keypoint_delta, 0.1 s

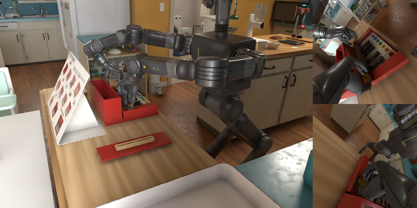R -220 462 1219, -3 99 -16, 93 8 36, 31, tips 15 23 124, 24 70 125, 6 70 125, -10 40 66, -22 39 59. L -115 462 1009, -9 99 -14, 46 -9 -88, 31, tips 15 -24 125, 24 -70 125, 6 -69 125, -10 -40 65, -21 -39 58. Base. Camera 1416, 0 42 91, 100 -1 0

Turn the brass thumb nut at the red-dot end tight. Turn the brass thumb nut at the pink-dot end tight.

R500500501507501503492500498t500504500i500496500m500496500r500500500l501500501 L501500500494501509504499491t500494500i500505500m500504500r500500501l500499501
